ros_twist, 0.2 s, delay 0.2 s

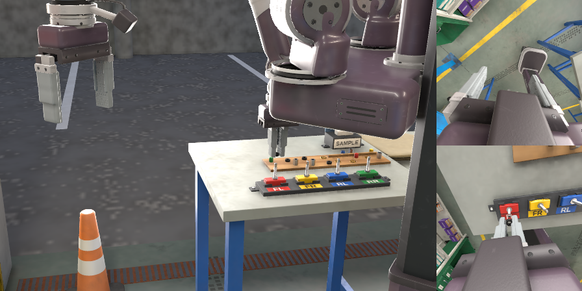R 285 -193 106, 1 0 -100, -67 -74 0, 14. L 323 433 357, 0 0 -100, 0 -100 0, 94. Base. Camera -262 970 562, 50 -80 -33, -85 -53 1

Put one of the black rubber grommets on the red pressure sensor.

right_twist: {linear: {x: 0.001, y: 0.001, z: -0.041}, angular: {x: 0.00, y: 0.00, z: 0.00}}
right_gripper: {position: 0.012}
left_twist: {linear: {x: 0.000, y: 0.000, z: 0.000}, angular: {x: 0.00, y: 0.00, z: 0.00}}
left_gripper: {position: 0.094}
cmd_vel: {linear: {x: 0.000, y: 0.000}, angular: {z: 0.00}}
